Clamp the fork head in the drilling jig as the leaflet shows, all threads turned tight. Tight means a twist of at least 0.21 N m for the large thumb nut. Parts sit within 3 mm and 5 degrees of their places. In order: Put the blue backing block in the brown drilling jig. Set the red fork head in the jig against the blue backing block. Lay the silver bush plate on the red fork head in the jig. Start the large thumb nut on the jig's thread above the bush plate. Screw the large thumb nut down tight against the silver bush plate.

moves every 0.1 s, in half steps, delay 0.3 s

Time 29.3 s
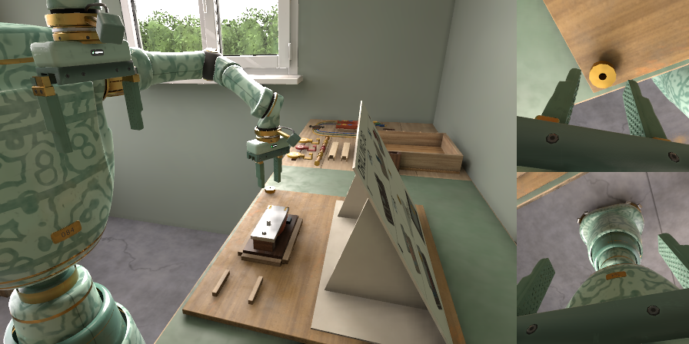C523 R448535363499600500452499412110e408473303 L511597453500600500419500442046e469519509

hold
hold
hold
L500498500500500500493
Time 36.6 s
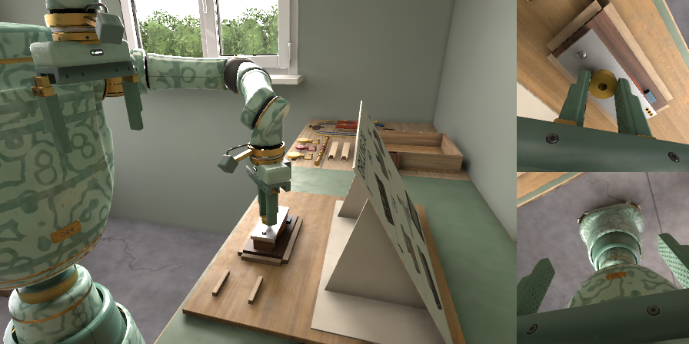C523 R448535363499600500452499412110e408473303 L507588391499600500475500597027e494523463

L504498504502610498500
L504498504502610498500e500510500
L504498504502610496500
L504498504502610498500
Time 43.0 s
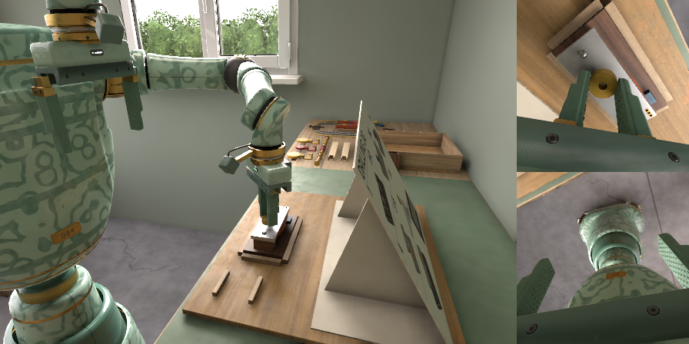C523 R448535363499600500452499412110e408473303 L507588391499600500473500596027e494523463

L504498504502610498500
L504498504502610498500
L502498504502610498500
L502498504502608498500
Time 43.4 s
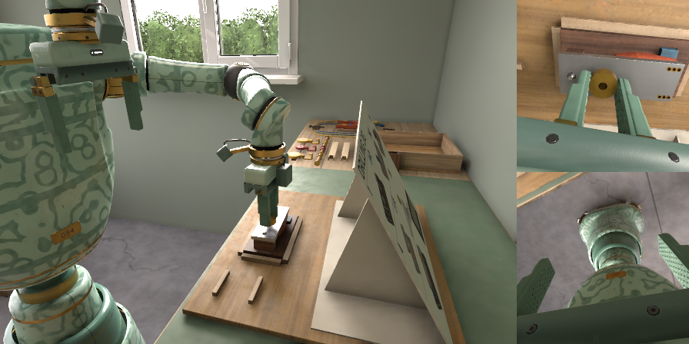C523 R448535363499600500452499412110e408473303 L507588391499600500553501585027e494528463

L502498504502610498500
L504498504502604498500
L504498504502564496500
L502498504502520496500
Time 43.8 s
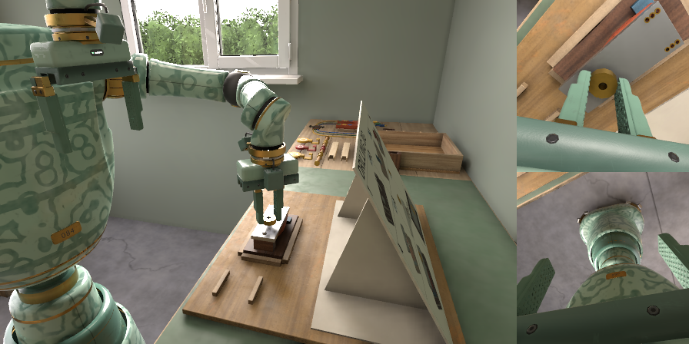C523 R448535363499600500452499412110e408473303 L507588391499600499598501518027e493532463

hold
hold
L504498504500492498510
L504498504500476498500
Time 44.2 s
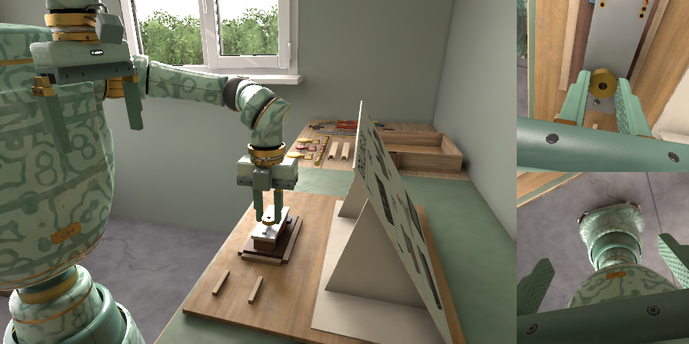C523 R448535363499600500452499412110e408473303 L507588391499600500595501469027e492535463

L500498502500442498500e504482500
L498500500500408500500
L498500498498392500500
L498498500498388500500
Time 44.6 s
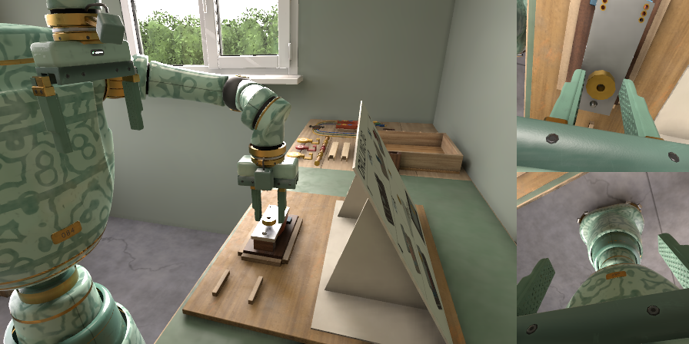C523 R448535363499600500452499412110e408473303 L508588391500600500597500477037e493534463

L500498500498390500500
L500500500500392500500
L498500500500390500500
L498498500498388500500
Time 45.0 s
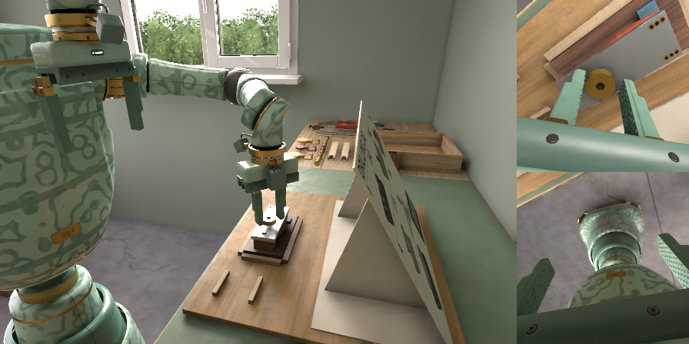C523 R448535363499600500452499412110e408473303 L508588391500600500586500550037e493530463

L498498500498392500500e502476498
L498498500500392500500
L498498500500390500500
L498500500498390500500
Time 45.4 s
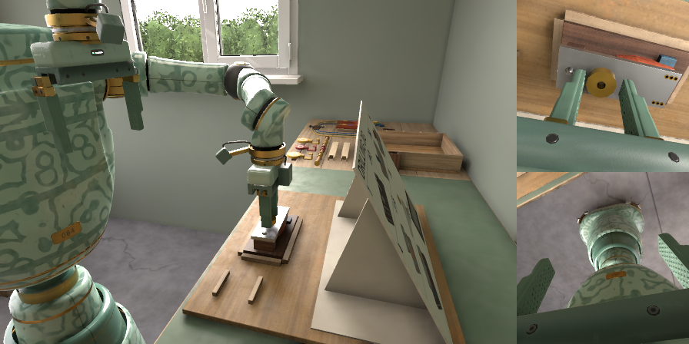C523 R448535363499600500452499412110e408473303 L508588391500600500521500598037e494526463

L500500500498390500500
L500498500498392500500
L498498500500392500500
L498498500500390500500e502474494
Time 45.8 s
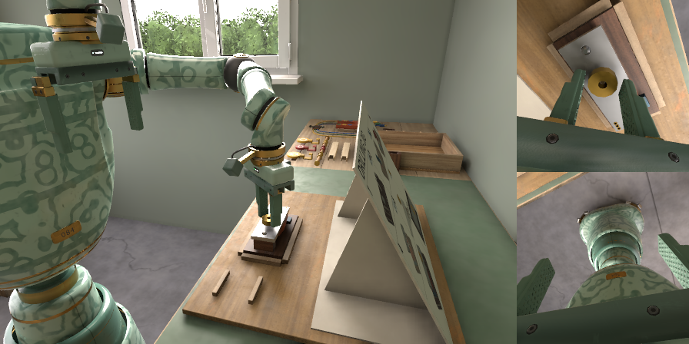C523 R448535363499600500452499412110e408473303 L508588391500600500441500581037e494521462

L498500500498388500500
L498498500498392500500
L498498500498390500500
L498498500500390500500
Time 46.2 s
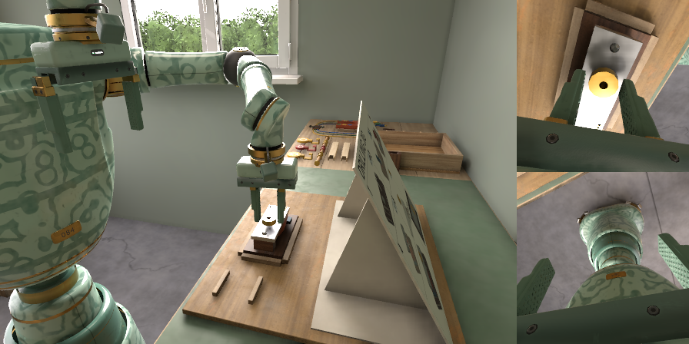C523 R448535363499600500452499412110e408473303 L508588391500600500401500511037e495517461

L498500500500390502500e500474488
L500500500498390502500
L500498500498390500500
L498498500500390500500
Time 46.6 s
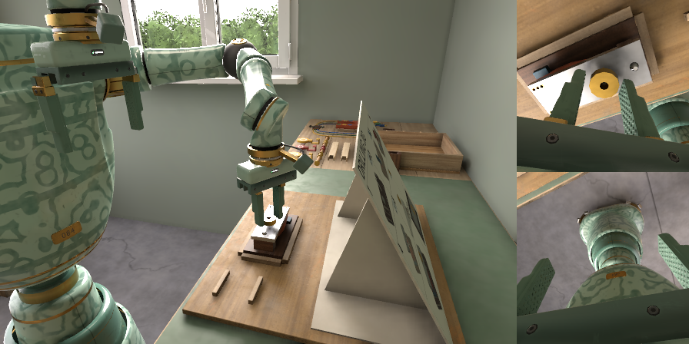C523 R448535363499600500452499412110e408473303 L508588391501600500425501434037e495513460

L498498498500390500500
L498498498498396500500
L498500500498438500500
L500500502500478500500
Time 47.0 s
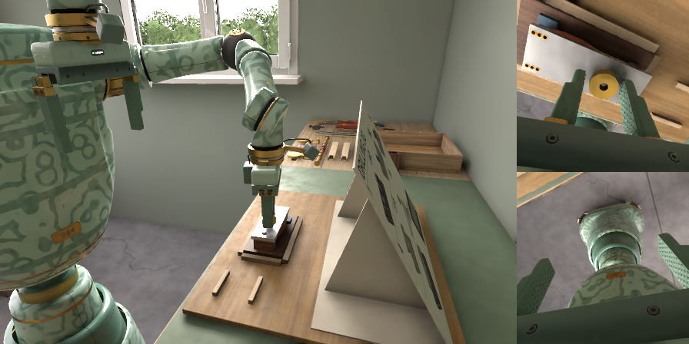C523 R448535363499600500452499412110e408473303 L508588391500600500498500400037e494507458

hold
L498498500
L498498500500502500493
L500498500500508500500
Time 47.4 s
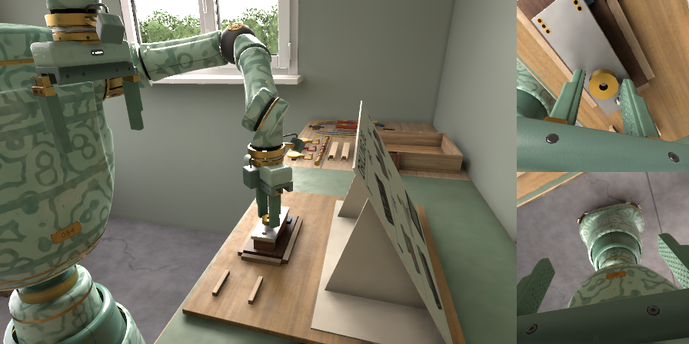C523 R448535363499600500452499412110e408473303 L508588391500600500546500411037e494505457

L500500500500520500493
L498500500500556500500
L498500500500590500500
L500500500500606500500
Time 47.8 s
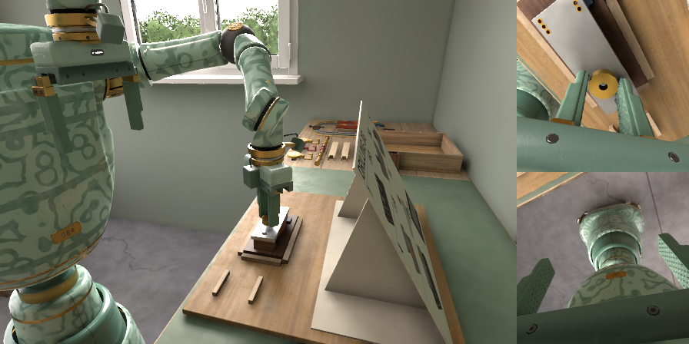C523 R448535363499600500452499412110e408473303 L508588391500600500544500410030e494505457

L500500502500610500493e502520504
L500500502502610498504
L500500502502610498500
L500500502502610500500
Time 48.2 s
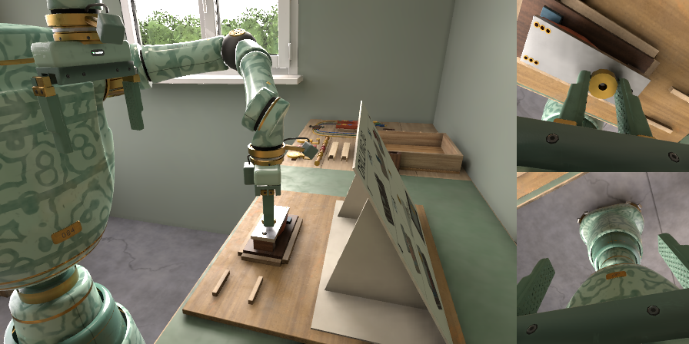C523 R448535363499600500452499412110e408473303 L508588391500600500487500401027e494509459

L500500502502610498500
L500500502502610498500
L500500502502608500500
L502500502502610498500
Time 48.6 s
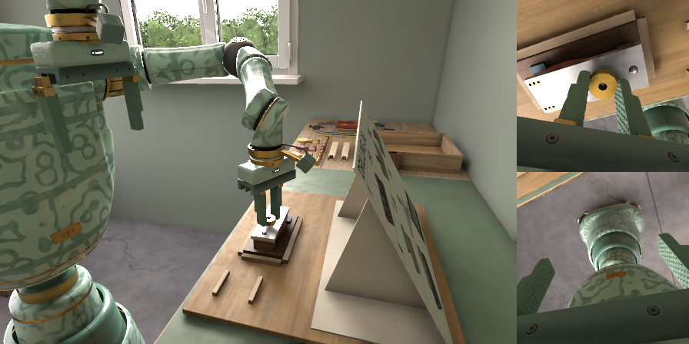C523 R448535363499600500452499412110e408473303 L508588391500600500418500443027e495513460

L502500502502612498500
L502500502502610498500
L502500502502608498500
L502498504502610498500
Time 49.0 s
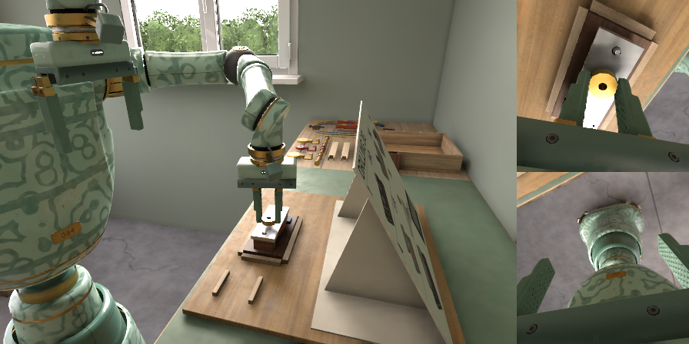C523 R448535363499600500452499412110e408473303 L507588391500600500403500523027e495518462

L502498504502610500500
L502498504502610500500e498512502
L502500504502610498500
L502500504502610498500
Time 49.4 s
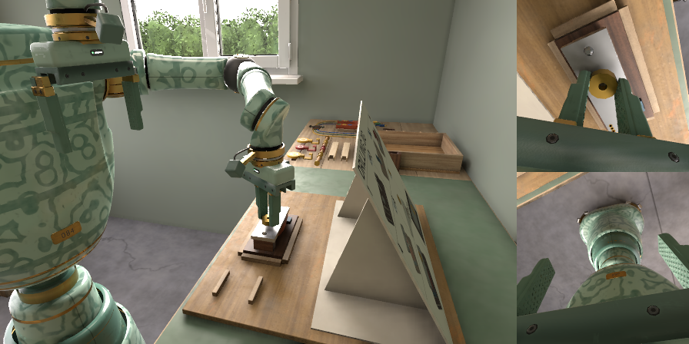C523 R448535363499600500452499412110e408473303 L507588391500600500451500587027e494523463

L502498504502608498500
L502498502502610498500
L504498502504610498500
L504498504504612498500
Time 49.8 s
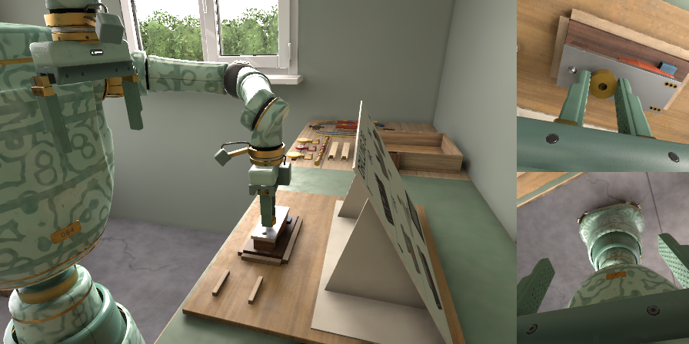C523 R448535363499600500452499412110e408473303 L507588391500600499532501595027e494526463

L502498504502610498500
L502498504502610498500
L502498504502604498500
L504498504502562498500
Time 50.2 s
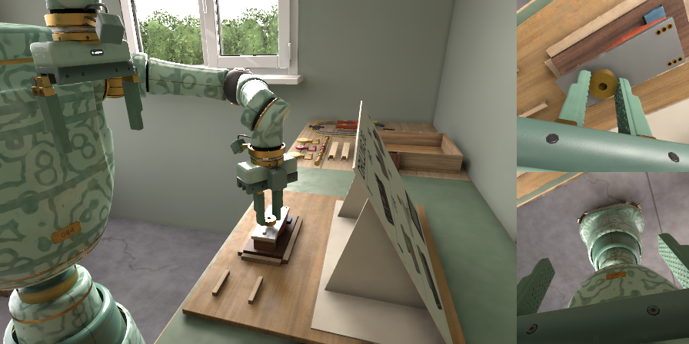C523 R448535363499600500452499412110e408473303 L507588391499600500592501539027e493531463

L502498502502520498500
hold
L502498504500500498500
hold
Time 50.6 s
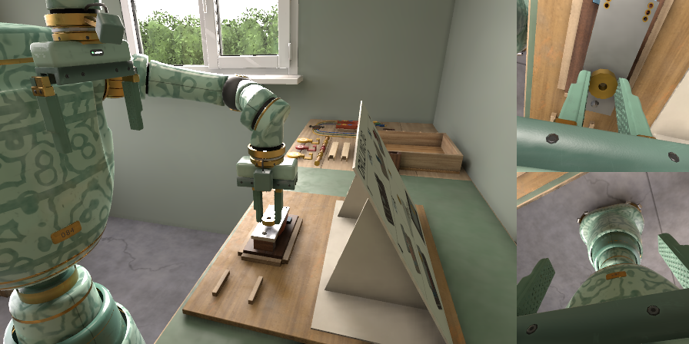C523 R448535363499600500452499412110e408473303 L507589391499600500596501472027e492534463

hold
L502498504500490498510
L502498504500476498500
L502498502500440498500
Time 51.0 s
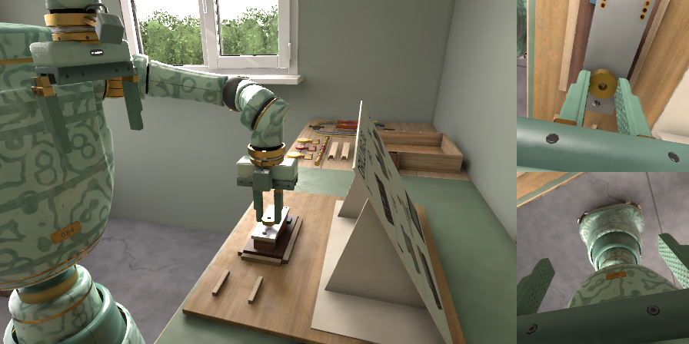C523 R448535363499600500452499412110e408473303 L507588391499600500596500470027e492534463

L500498498500406500500
L498500498498394500500
L498498500498392498500e504474502
L498498500498390500500
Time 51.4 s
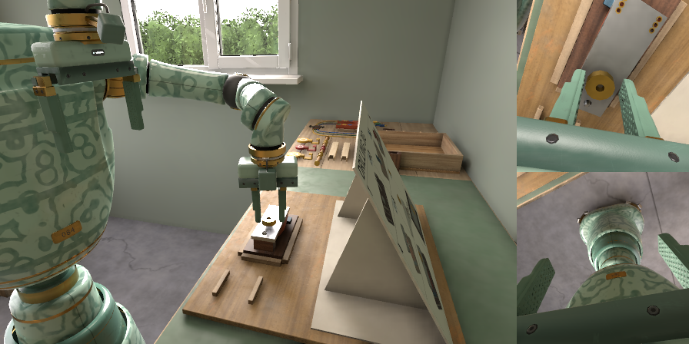C523 R448535363499600500452499412110e408473303 L508588391500600500600500503037e493533463

L500498500498390500500
L500500500500390500500
L498498500498390500500
L498498500498392500500
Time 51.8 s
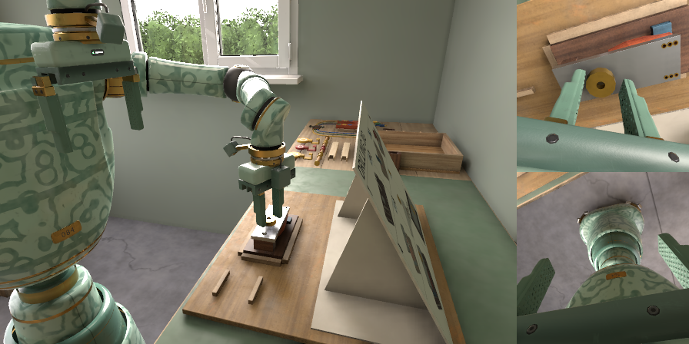C523 R448535363499600500452499412110e408473303 L508588391500600500566500575037e493528463

L500498500498392500500
L498500500500390500500
L498500500500390500500e504474492
L498498498498390500500
